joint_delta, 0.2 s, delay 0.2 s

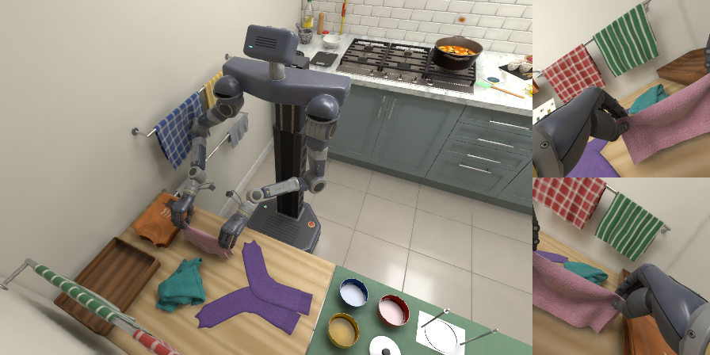R joints 82 47 -113 99 -27 -22 83, 552 -219 894, 56 18 -81, 82 1 57, 2, tips 18 36 124, 21 54 125, 4 52 125, -12 56 121, -27 51 109. L joints -8 9 -30 90 -47 -39 63, 550 -18 894, 57 -16 -80, -82 -1 -58, 2, tips 15 -36 124, 20 -53 125, 4 -53 125, -13 -53 120, -28 -55 109. Torso joints 614. Base. Camera 918 436 1899, -57 -34 -75, -45 89 -6

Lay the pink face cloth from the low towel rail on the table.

R577458452506448530492498t499518494i500491496m501496498r500500500l500500500 L494455497507441514546498t502483494i500509496m500505498l500500500 B500500500
